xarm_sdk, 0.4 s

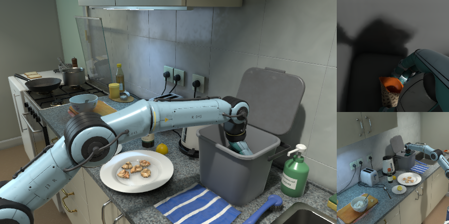R 970 382 43, -42 -5 -91, 90 11 -43, 52, tips 18 19 148, 25 89 149, 5 88 149, -15 82 145, -33 104 130. Camera 751 -386 599, 1 93 -38, 100 -1 0
arm.set_servo_cartesian([970.2, 381.8, 42.7, -154.8, -0.2, 97.0])
arm.set_gripper_position(387)
arm.move_thumb(18.2, 18.7, 147.8)
arm.move_index(25.0, 89.2, 149.0)
arm.move_middle(4.8, 87.8, 149.3)
arm.move_ring(-14.5, 82.5, 144.6)
arm.move_little(-32.5, 104.0, 129.7)

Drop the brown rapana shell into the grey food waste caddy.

arm.set_servo_cartesian([970.3, 382.0, 42.5, -154.9, -0.2, 97.0])
arm.set_gripper_position(370)
arm.move_thumb(18.1, 17.7, 147.8)
arm.move_index(24.9, 88.2, 149.0)
arm.move_middle(4.8, 86.8, 149.3)
arm.move_ring(-14.5, 82.4, 144.7)
arm.move_little(-32.5, 104.1, 129.7)
